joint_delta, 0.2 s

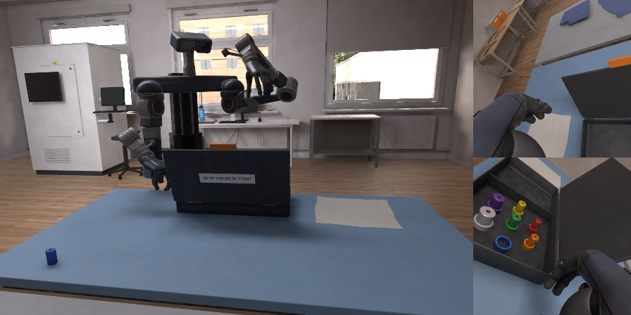R joints 60 3 -28 123 43 -105 -54, 364 -238 93, 7 4 -100, 75 66 8, 33, tips 15 23 125, 24 71 125, 6 71 125, -10 41 66, -21 39 60. L joints 33 104 -45 95 74 -115 55, 466 136 444, 0 0 -100, -100 0 0, 96, tips 15 12 123, 21 -106 124, 4 -106 125, -13 -107 122, -28 -104 102. Torso joints 579. Base. Camera 1601 -458 470, -89 40 -21, 41 91 -3

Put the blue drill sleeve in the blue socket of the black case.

R518577534419547507475501t500501500i500500500m500500500l500500500 B500500500
